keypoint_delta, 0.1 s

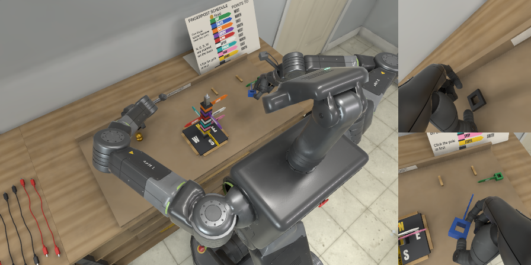R 229 796 680, -46 83 -31, 11 41 91, 16, tips 17 25 107, 17 67 108, 6 45 63, -10 42 57, -22 41 51. L -274 953 652, -8 99 -10, 72 -1 -70, 27, tips 16 -18 107, 16 -76 108, 6 -44 74, -10 -40 66, -22 -39 59. Base. Camera 1004, 1 85 53, 100 -1 0

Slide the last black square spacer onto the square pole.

R443454499528506490516494462t501511495i502487494m500500501r500501499l500500499 L499512502500501496493500502t501499500i500500500m500500500r500500500l500500500 B500500500
